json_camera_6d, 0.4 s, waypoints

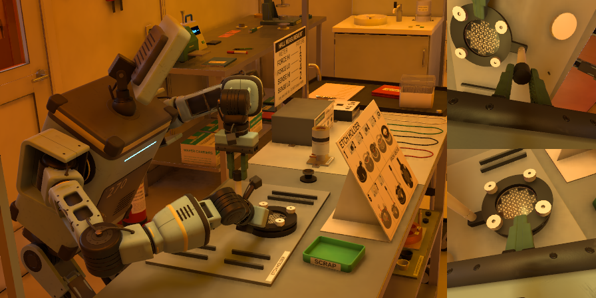R 107 193 1734, 47 27 84, 85 13 -51, 0. L 40 70 1796, 4 94 34, -92 -9 38, 26. Base. Camera 832, -5 -94 -34
{"right": {"position": [0.107, 0.193, 1.734], "rotation": [0.248, -0.955, 0.163, 0.848, 0.133, -0.512], "gripper": 0.000}, "left": {"position": [0.040, 0.070, 1.796], "rotation": [-0.388, 0.327, -0.862, -0.921, -0.092, 0.379], "gripper": 0.026}, "base": [0.000, 0.000, 0.000]}

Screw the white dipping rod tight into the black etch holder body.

{"right": {"position": [0.107, 0.200, 1.736], "rotation": [0.261, -0.949, 0.175, 0.850, 0.140, -0.508], "gripper": 0.000}, "left": {"position": [0.041, 0.071, 1.794], "rotation": [-0.975, 0.113, -0.190, -0.217, -0.315, 0.924], "gripper": 0.020}, "base": [0.000, 0.000, 0.000]}
